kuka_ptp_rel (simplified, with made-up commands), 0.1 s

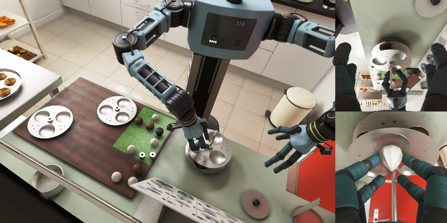R joints 77 37 -84 87 -80 66 45, 522 -52 107, -1 50 -87, -100 0 1, 29, tips 18 -22 131, 19 23 131, -19 17 130, -19 -18 130. L joints 108 34 -116 67 -48 78 9, 566 171 190, -10 -37 -92, 97 -26 0, 112, tips 19 66 131, 19 -66 131, -19 -66 131, -19 66 131. Torso joints 678. Base. Camera 973 -187 776, -65 -1 -76, -12 99 9

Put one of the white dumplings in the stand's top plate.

R: GRIP(14.0)
L: PTP_REL {A1 -0.03, A2 -0.04, A3 0.01, A4 -0.09, A5 0.01, A6 0.03, A7 -0.04}
